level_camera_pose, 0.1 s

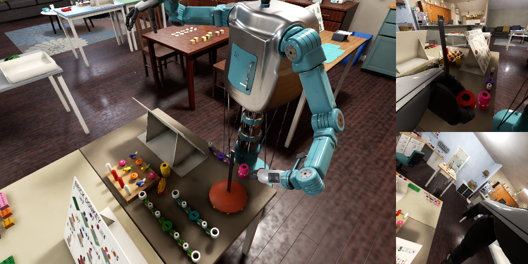R -260 303 1035, -24 97 -11, -88 -26 -41, 96, tips 15 -12 123, 21 106 124, 4 106 125. L 239 737 550, 2 77 64, 100 -1 -3, 36, tips 15 -21 124, 21 -72 125, 4 -71 125. Base. Camera 1628, -2 67 74, 100 3 0
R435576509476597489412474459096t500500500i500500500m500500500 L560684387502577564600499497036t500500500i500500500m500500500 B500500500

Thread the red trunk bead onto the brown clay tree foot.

L555670384497577564600500505021t502482496i499512497m500507498
